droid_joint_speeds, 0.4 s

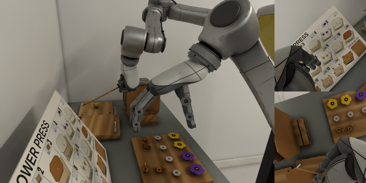R joints 98 39 -99 108 86 -85 -50, 634 -142 227, 55 -65 -53, -48 28 -83, 0, tips 17 44 134, 18 58 135, 7 49 68, -11 47 60. L joints 34 43 -26 144 36 -115 61, 519 219 257, 0 0 -100, -100 0 0, 104, tips 9 10 133, 25 -112 135, 6 -113 135, -11 -113 131. Torso joints 743. Base. Camera 599 571 454, -5 -94 -33, -100 5 2

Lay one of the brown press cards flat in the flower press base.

[-0.16, -0.08, -0.49, 0.16, -0.93, 0.11, 0.12, 1.00, 0.000, 0.000, 0.000, 0.000, 0.000, 0.000, 0.000, 0.000, 0.000, 0.000, 0.000, 0.000, 0.01, 0.00, 0.01, 0.00, 0.02, -0.01, 0.00, 0.00, 0.000, 0.000, 0.000, 0.000, 0.000, 0.000, 0.000, 0.000, 0.000, 0.000, 0.000, 0.000, -0.006, 0.000, 0.000, 0.000]
